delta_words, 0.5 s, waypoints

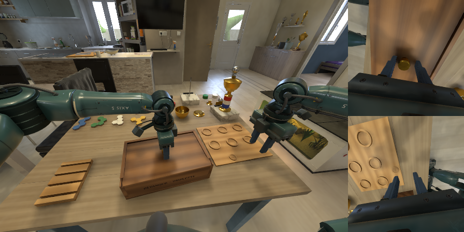R 309 335 298, 0 100 -1, 23 -1 -97, 38. L -35 375 306, 0 100 0, -24 0 97, 50. Base. Camera 487, 0 57 82, 100 0 0

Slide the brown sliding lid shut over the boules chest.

R right 0 L left 1 up 26 near 3 tipaway 0 B500500500
